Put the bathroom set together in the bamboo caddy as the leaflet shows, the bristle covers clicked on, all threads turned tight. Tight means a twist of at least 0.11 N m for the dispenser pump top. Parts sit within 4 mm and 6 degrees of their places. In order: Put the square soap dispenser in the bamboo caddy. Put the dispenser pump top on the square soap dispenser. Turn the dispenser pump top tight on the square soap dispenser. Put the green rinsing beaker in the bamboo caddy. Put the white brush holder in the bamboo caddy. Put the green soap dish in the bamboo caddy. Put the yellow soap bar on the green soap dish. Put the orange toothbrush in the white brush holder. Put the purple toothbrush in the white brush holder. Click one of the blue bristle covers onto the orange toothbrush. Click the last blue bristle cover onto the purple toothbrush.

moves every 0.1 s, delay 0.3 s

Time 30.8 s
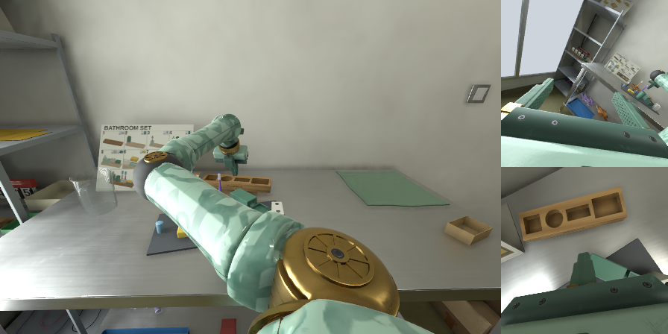C523 R485580427507590543599500484000e458540335 L407563156446512584579473555110e494599110 E425523

R504497494503487500534
R506504492503484500500
R507507491503483500500
R507509491503482500500
R507509491503482500500
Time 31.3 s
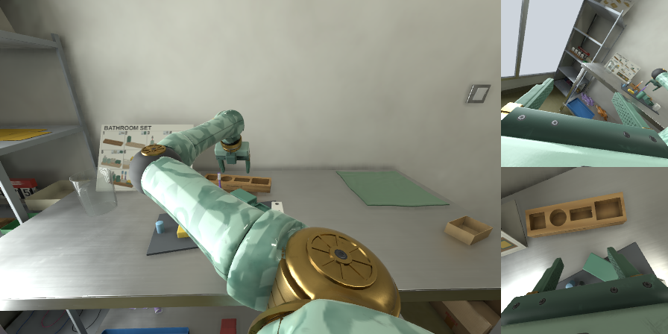C523 R486577425502589545600500495082e458536334 L407563156446512584579473555110e494599110 E425523

R507509491503482501500
R506508490503482501500
R507509489502482501500
R507509489502482501500
R507509490503482501500
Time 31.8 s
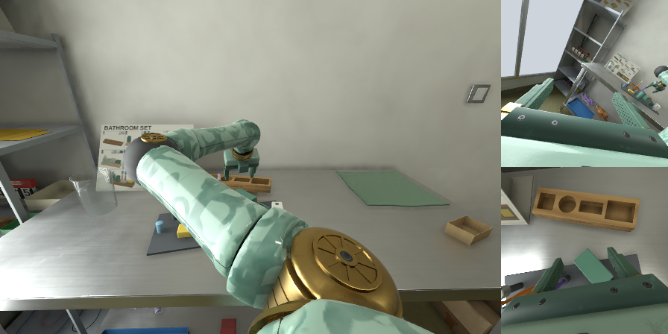C523 R489581421486586549596500528082e459530333 L407563156446512584579473555110e495599110 E425523

R506508490503482502500
R505507492502484502500
R504505493501488501500e516487509
R503503496500493500500e509491504
R501501498500496500500
